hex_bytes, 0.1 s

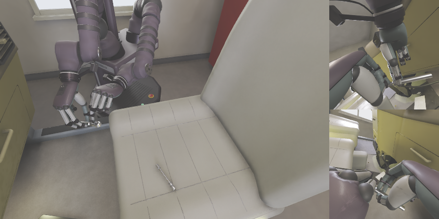R -271 489 373, 28 94 -22, -30 -13 -95, 7, tips 15 30 139, 24 52 140, 6 51 140, -10 37 57, -23 36 52. L -238 474 383, -32 61 -73, 22 79 57, 0, tips 22 -47 90, 16 -42 141, 6 -35 80, -9 -32 71, -22 -32 63. Camera 820, 3 74 67, 100 -4 0

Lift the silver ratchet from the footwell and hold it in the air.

800800800800800800FFF8008008008008008008008008008008008008008008007FD7F0815800800800FFF800800800800800800800800800800800800800800800
